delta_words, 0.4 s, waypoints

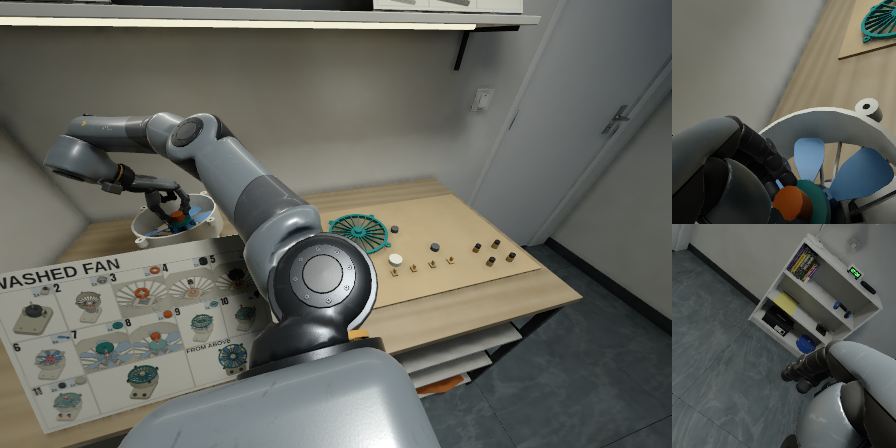R 439 285 -252, 0 100 0, 97 1 25, 96, tips 17 -13 122, 29 106 123, 6 107 125, -18 107 121. L -457 385 514, 2 100 0, -51 0 -86, 27, tips 18 -23 124, 25 -67 125, 6 -66 125, -13 -40 64. Base. Head 76 40. Camera 552, 0 64 77, 100 0 0

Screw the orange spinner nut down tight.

R right 1t500500500i500500500r500500500 L away 2 ccw 43 open 6t499502500i500497500m500498500r500500500 B500500500
